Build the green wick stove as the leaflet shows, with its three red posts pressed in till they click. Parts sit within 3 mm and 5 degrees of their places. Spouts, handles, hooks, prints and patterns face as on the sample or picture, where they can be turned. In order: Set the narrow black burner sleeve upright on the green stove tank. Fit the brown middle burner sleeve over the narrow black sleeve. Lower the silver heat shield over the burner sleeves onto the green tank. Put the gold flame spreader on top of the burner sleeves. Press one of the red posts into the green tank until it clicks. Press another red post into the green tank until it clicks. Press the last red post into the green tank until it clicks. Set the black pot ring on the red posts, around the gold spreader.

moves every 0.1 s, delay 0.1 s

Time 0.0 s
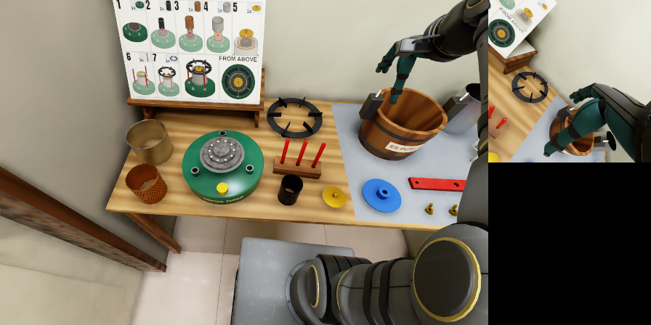C556 R573573349500600500510500600080t513490603i518589604m503590605e544544252 E506556

hold
Rt500499500i500502500
Rt500493497i500508496m500505498
Rt498486492i500515491m500512493
Rt500483488i500519487m500518488
Rt498485488m500517487
Ri500510491m500511491
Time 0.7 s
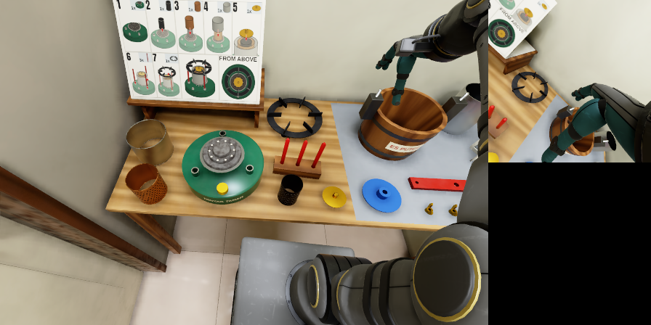C556 R573573349500600500510500600080t512478597i518601599m503600600e544544252 E506556

Rt501496496
hold
Rt502499499
B498504500
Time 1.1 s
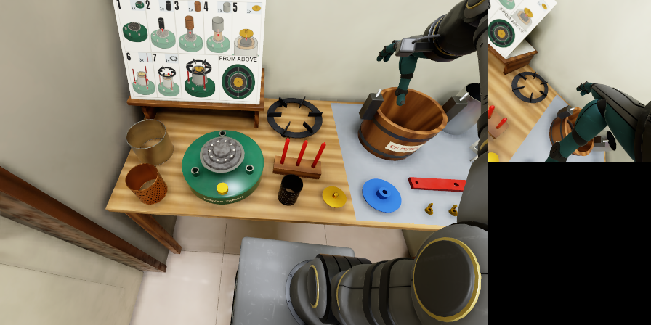C556 R573573349500600500510500600080t512469589i518610590m503611591e544544252 E506556

B493514500
R499500500 B485527499
B479540499
B474549499
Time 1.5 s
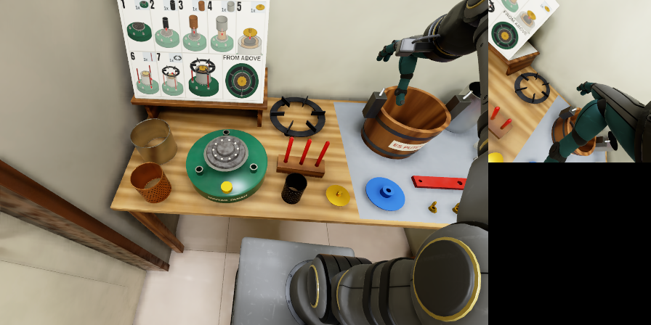C556 R572574349500600500510500600080t513469589i518610590m503611591e543544252 E506556

B472554499
B471554498
B473550498
B477542499
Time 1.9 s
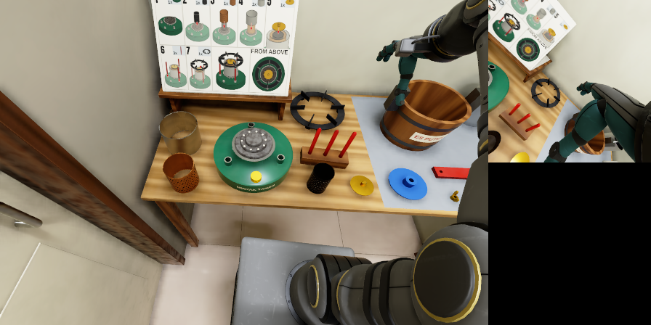C556 R573573349500600500510500600080t513469589i518610590m503611591e544544252 E506556

R502500501 B483531499
B491518499
hold
hold
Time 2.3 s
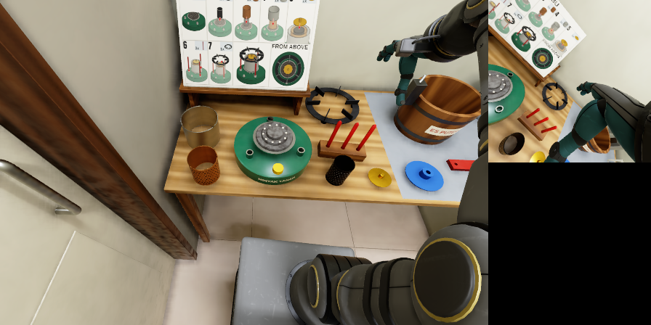C556 R573573349500600500510500600080t513469589i518610590m503611591e545544253 E506556

hold
hold
hold
hold
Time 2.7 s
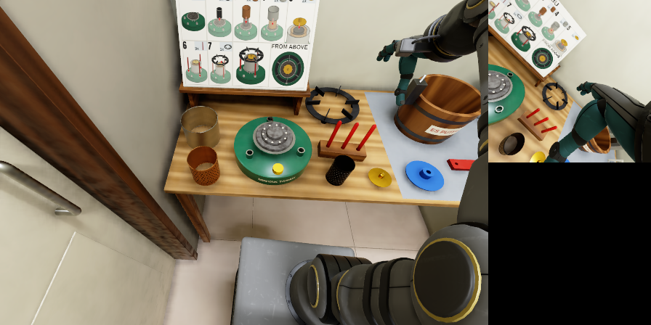C556 R573573349500600500510500600080t513469589i518610590m503611591e544544252 E506556

hold
R501494499500497500500t500505505i500492506m500494505
R501490495500494500500t500510509i500487510m500489509
R501496487500489500500t500511509i500486510m500488509
R502509480500484500500t500509506i500486509m500488508
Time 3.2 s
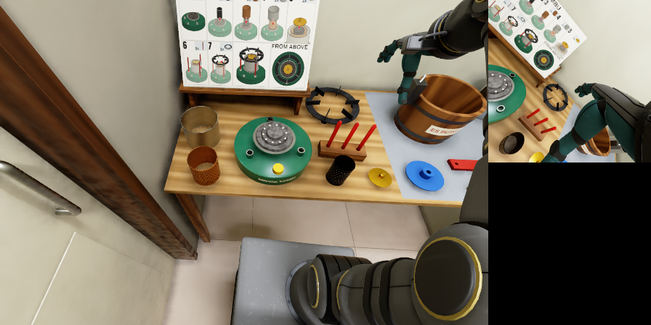C556 R573571348500600500505500600080t513474595i518602597m503604597e544544252 E506556

R502530482500480500500i500486507m500487507
R501546489500479500500t500504502i500486505m500488505
R500557496499478500500t500505502i500493502m500488503
R501561499499478500500t500506504i500498501m500496501
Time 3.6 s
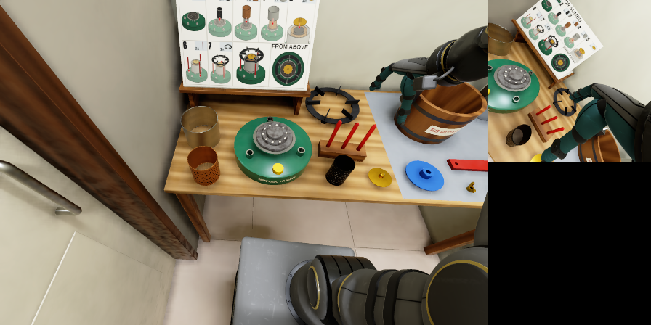C556 R573582343500600500482500598080t513482599i518585605m503589605e545545248 E506556

R501563500500478500500t500508504i500498500m500496500
R501563501500478500500t500508503m500497500
R500563501500478500500t500506502
R500562501500478500500t500504501
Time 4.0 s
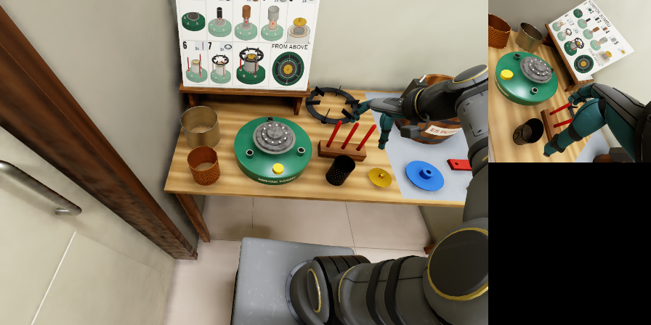C556 R573605342500600500456500590079t513491604i518582605m503584605e547544253 E506556

R500560500500479500500t500504501
R501555500500480500500
R501543500500485500500
R501530500500489500500
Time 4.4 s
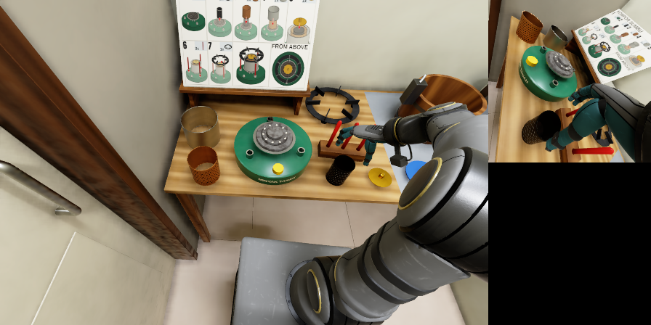C556 R573626342500600500435500576075t513495605i518582605m503583605e547545269 E506556

R500516500
hold
hold
hold
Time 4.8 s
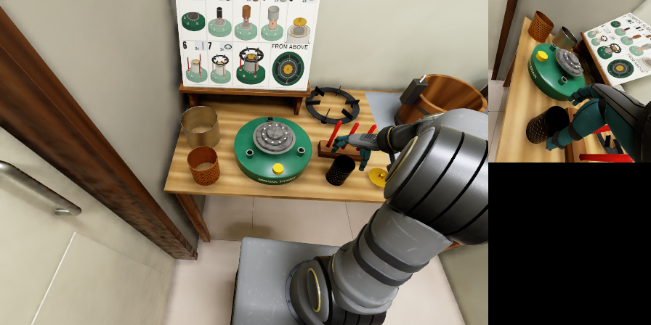C556 R573632342500600500430500571074t513496605i518582605m503583605e548546276 E506556

hold
hold
R501500501
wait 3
R501506501500499499500
R502514501
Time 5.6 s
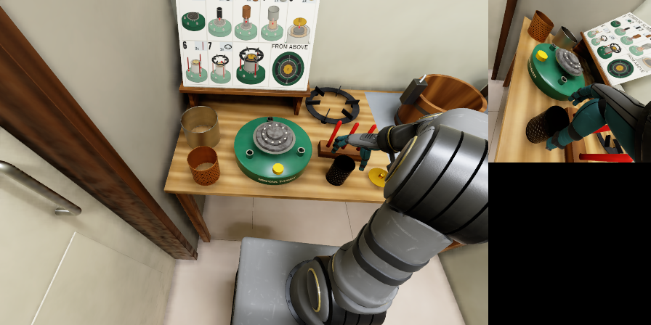C556 R573632342500600500430500571074t513496605i518582605m503583605e548546277 E506556

R502523501
R502526500t500502500i500497500m500497500
R501524500t500504500i500495500m500495500
R501519500i500495500m500495500
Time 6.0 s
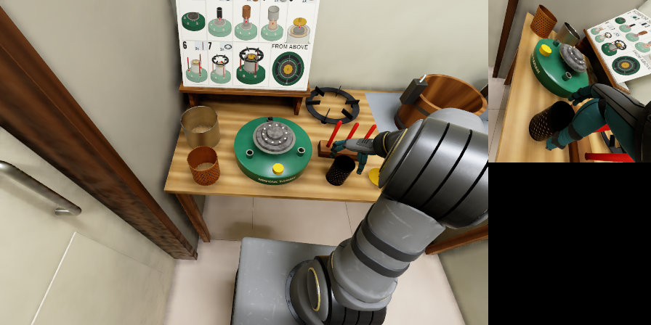C556 R574638343500600500429500571073t513496605i518582605m503582605e548548281 E506556

R501511501t500504500i500495500m500495500
R500505500t500503500i500495500m500495500
Rt500503500i500495500m500495500
Rt500503500i500495500m500495500
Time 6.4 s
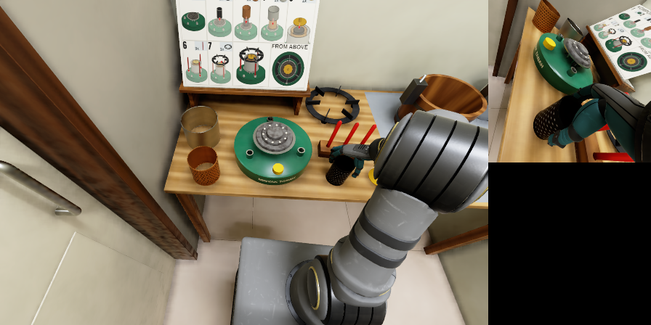C556 R574643343500600500429500571062t513501605i518575605m503576605e548549285 E506556

Rt500503500i500495500m500495500
Rt500499500i501500500m500495500
Rt500503500i500498500m500499500
Rt500510500i500494500m500499500
Rt500518500i499490500m500497500
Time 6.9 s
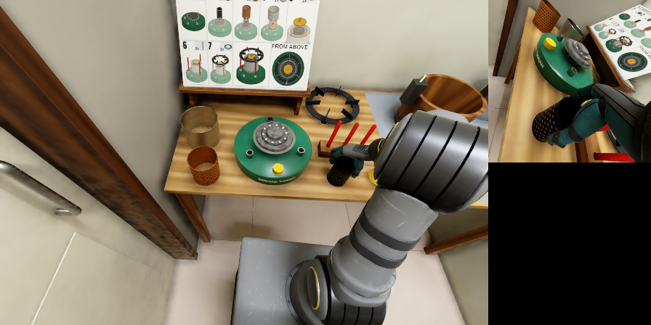C556 R574643343500600500429500571057t513502605i518572605m503571605e548549284 E506556

R500499501i500490499m500495499
R499492502t501517499i500488499m500493499
R496483503500499501500
R488470507500495501500i499488499
R479460511500492501500
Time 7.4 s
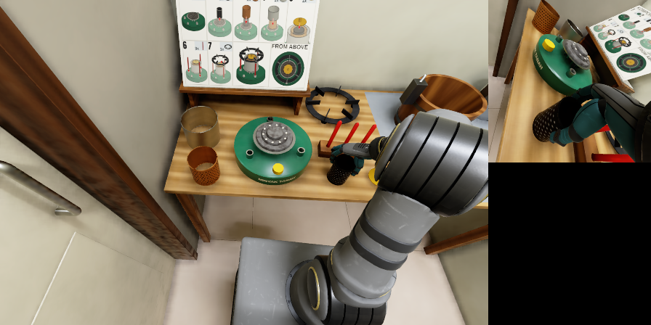C556 R573641343500600500429500570054t513504605i518571605m503571605e548548283 E506556

R470453515500489500500
R466450517500488500500
R463449518500487500500
R461451519500487500500
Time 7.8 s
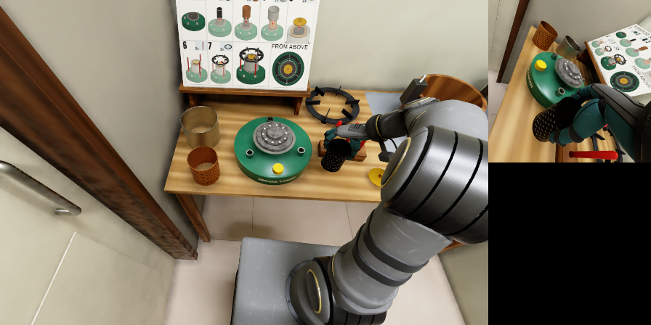C556 R564626347500600500421500562054t513504605i518571605m503571605e546546276 E506556

R456457521500486500500
R451466524500486501500
R446478526500486501500
R444488527500487501500
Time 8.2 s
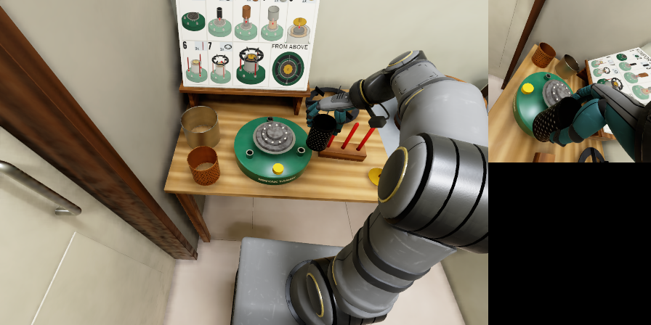C556 R549610355500600500412500547054t513504605i518571605m503571605e544546275 E506556

R445497527500487500500
R450503525501488501500
R463509519501490501500
R476511512501493501500
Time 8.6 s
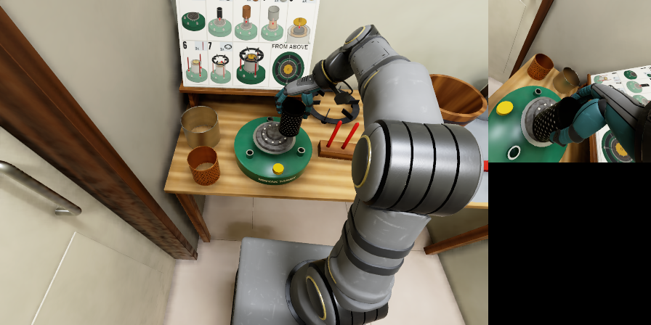C556 R529607364500600499405500532054t513504605i518571605m503571605e540548283 E506556

R489508506500496500500
R496504502500498500500
hold
hold
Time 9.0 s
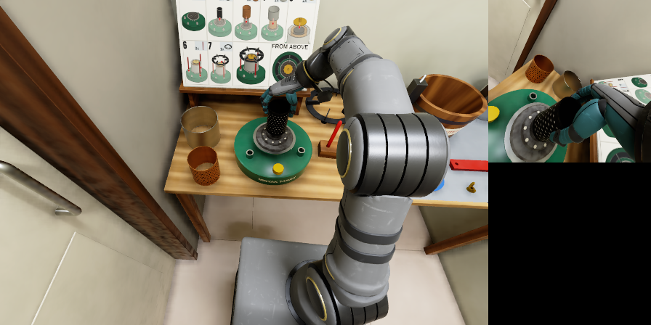C556 R523611367500600500403500526054t513504605i518571605m503571605e538550287 E506556

hold
hold
R502504500
R502509501501500501500e497501501
R502512501
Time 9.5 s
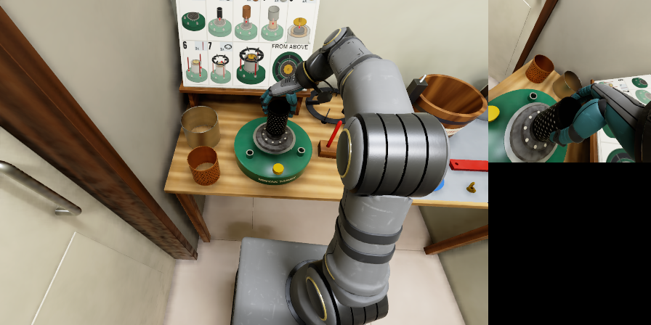C556 R523611367500600500403500526054t513504605i518571605m503571605e538550287 E506556

R501513501
R501512500
R501511500
hold
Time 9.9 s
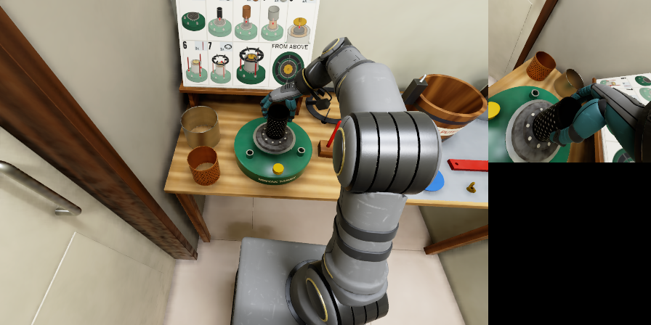C556 R523616367499600501403499526054t513504605i518571605m503571605e537551288 E506556

hold
hold
R501498500t500513500i500491500m500495500
R500493500t500504500i500497500m500498500
R500482500t500499500i500501500m500501500
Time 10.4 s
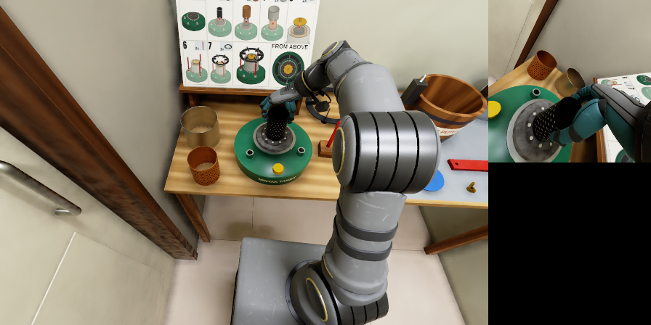C556 R523617367499600501403499526055t513504605i518571605m503571605e537551288 E506556

R499472500
R491467496500499500500t500499500i500501500m500501500
R480469492500498500500t500499500i500502500m500502500
R462478485500497500500t500495500i500506500m500506500
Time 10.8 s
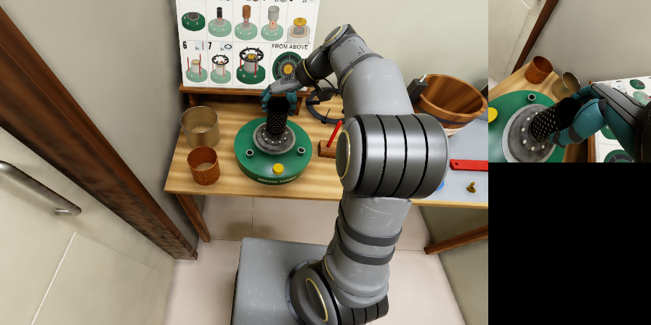C556 R521608366499600501403499525058t513502604i518572605m503573605e538550286 E506556

R448490481500496500500t500490499i500512500m500512500
R440500477500495500500t500486497i500516498m500516499
R438508477500495500500t500484494i500517495m500518496
R441517477499495500500t498486494i500514493m500515494
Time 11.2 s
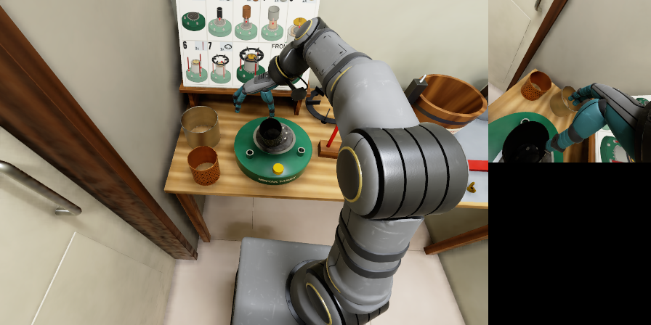C556 R503604360499600501402499520080t513491603i518586605m503586605e536547280 E506556

R444527478499495500500t500492496
R449536480500495500500i500505497
R452542482500496500500
R457544484500496500500
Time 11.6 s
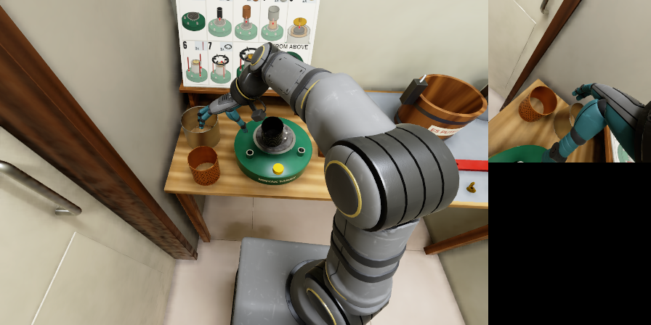C556 R483614352500600500401500514080t512481598i518598599m503598600e533547279 E506556

R461542485500496500500
R470533488500497500500
R479523492500498500500e487505506
R489512496e491503502
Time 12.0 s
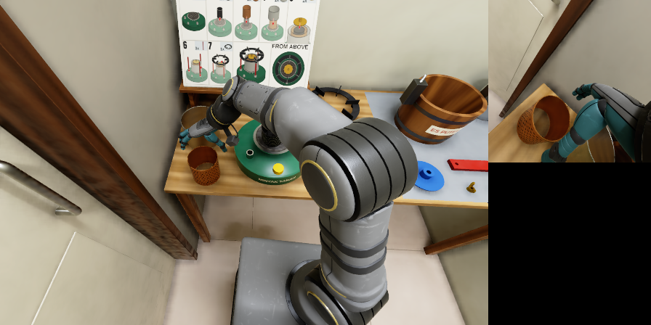C556 R470628347500600500401500510080t513481598i518598599m503598600e528550282 E506556

hold
hold
hold
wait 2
R501505500500499500500
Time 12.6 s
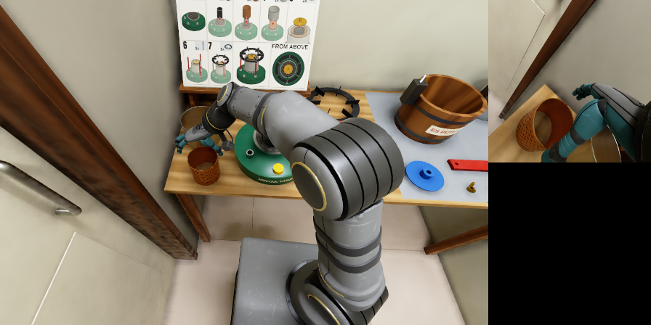C556 R468630346500600500400500510080t513481598i518598599m503598600e526550283 E506556

R502510500
R502516500500499501500
R502518500t500502501i500498501m501498501
R501517500t500505503i500496503m501496503
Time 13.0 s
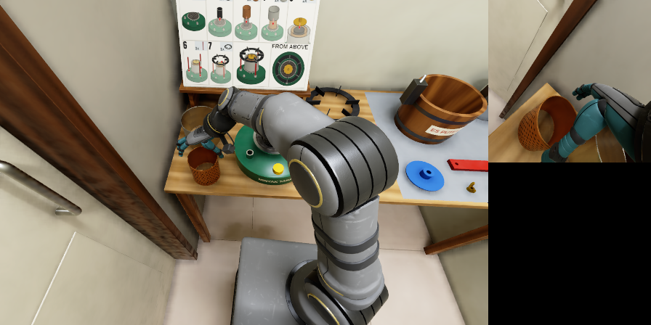C556 R468634346500600500400500509080t513481598i518598599m503598600e525551284 E506556

R501514500
R501508500t500503502i500496503m500496503
Rt500502501i500494503m500495503
Rt500504502i500493503m500495503
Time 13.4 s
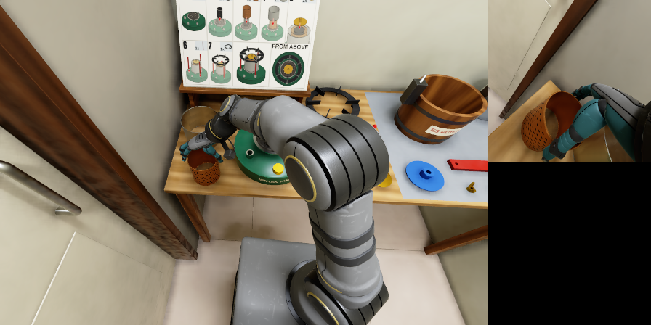C556 R468639346500600500400500508080t513485601i518594602m504594603e524552286 E506556

Rt500505503i500494503m500495502
Rt500502501i499500500m500495501
Rt501500500m500495500
Rm500499500
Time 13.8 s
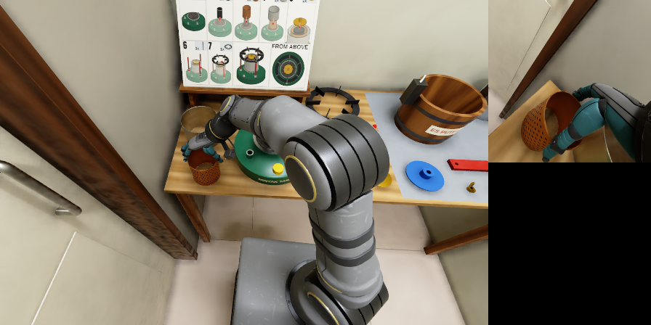C556 R468639346500600500400500509080t512485601i518592603m504589605e524552286 E506556

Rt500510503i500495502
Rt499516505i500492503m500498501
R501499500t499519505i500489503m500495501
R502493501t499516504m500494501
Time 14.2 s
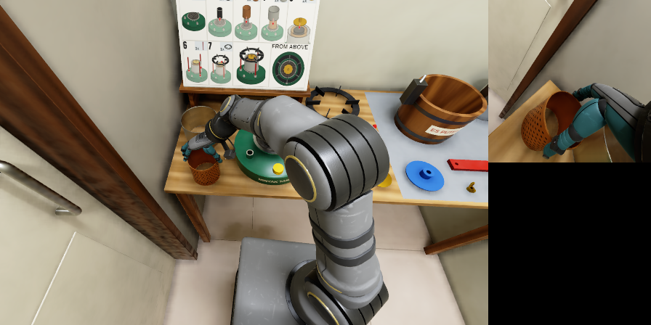C556 R468639346499600500400499509080t512488603i518592603m504589605e524552286 E506556

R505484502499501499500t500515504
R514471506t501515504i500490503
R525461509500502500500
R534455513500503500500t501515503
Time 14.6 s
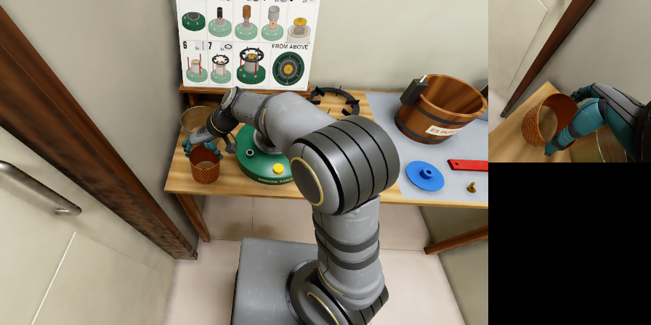C556 R471632347500600500400500509077t512496605i518585605m504585606e526551284 E506556

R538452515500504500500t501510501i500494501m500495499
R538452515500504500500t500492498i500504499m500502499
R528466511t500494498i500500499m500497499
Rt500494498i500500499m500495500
